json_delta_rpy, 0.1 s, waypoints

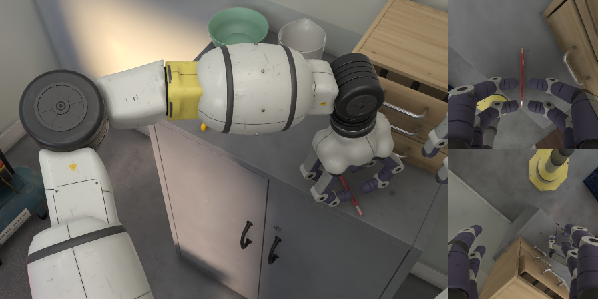R 660 -85 250, 0 0 -100, -46 89 0, 202, tips 29 -117 235, 29 116 235, -29 116 235, -29 -116 235. L 665 145 32, 10 -14 -98, 55 -82 17, 21, tips 29 23 211, 29 -23 211, -29 -23 211, -29 23 211. Camera 1 220 985, 57 19 -80, 29 -96 -2

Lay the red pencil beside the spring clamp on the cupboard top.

{"right": {"position": {"x": 0.2, "y": 0.5, "z": -0.5}, "index": {"index_x": 0.0, "index_y": -0.1, "index_z": 0.0}, "middle": {"middle_x": 0.0, "middle_y": -0.1, "middle_z": 0.0}, "ring": {"ring_x": 0.0, "ring_y": 0.1, "ring_z": 0.0}}, "left": {"position": {"x": 1.1, "y": -0.2, "z": -26.2}, "rotation": {"roll": -0.1, "pitch": 0.0, "yaw": 0.0}, "thumb": {"thumb_x": 0.0, "thumb_y": 0.1, "thumb_z": -0.8}, "index": {"index_x": 0.0, "index_y": -0.7, "index_z": 0.1}, "middle": {"middle_x": 0.0, "middle_y": -0.7, "middle_z": 0.1}, "ring": {"ring_x": 0.0, "ring_y": 0.4, "ring_z": -0.4}}}
